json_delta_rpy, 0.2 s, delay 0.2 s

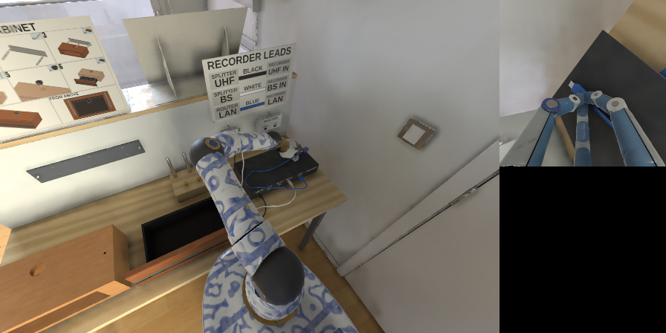R 460 -475 878, 4 -71 -71, -4 71 -71, 0, tips 0 -4 146, 6 5 146, -8 4 146. Base. Camera 6 107 1568, 55 -37 -75, -55 -83 0

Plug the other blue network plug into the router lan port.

{"arm": {"position": {"x": -0.2, "y": -0.7, "z": 9.8}, "grip": 0.06, "index": {"index_x": -1.0, "index_y": -1.0, "index_z": 0.0}}}
